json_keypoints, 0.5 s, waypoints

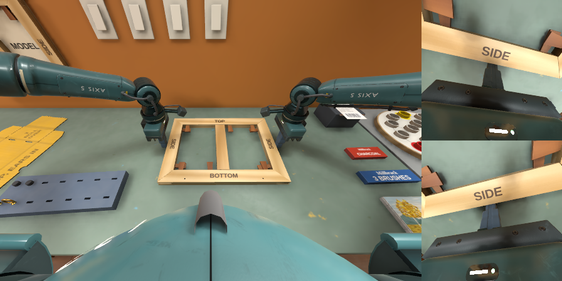R 459 -254 820, 0 0 -100, 100 0 0, 0. L 459 175 820, -1 1 -100, -100 -2 1, 0. Base. Head 0 47. Camera 109 0 1215, 68 0 -73, 0 -100 0
{"right": {"points": [459.2, -253.8, 939.7, 448.9, -254.4, 819.7, 468.9, -254.3, 819.7]}, "left": {"points": [459.4, 173.4, 939.6, 448.7, 174.5, 819.7, 468.7, 174.9, 819.6]}, "base": [0.0, 0.0, 0.000], "head": [0.000, 0.822]}

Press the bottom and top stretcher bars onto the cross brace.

{"right": {"points": [481.3, -228.7, 976.3, 475.6, -228.6, 856.1, 495.6, -228.5, 856.8]}, "left": {"points": [431.5, 148.2, 976.9, 421.0, 148.9, 856.9, 441.0, 149.0, 856.8]}, "base": [0.0, -0.1, 0.000]}
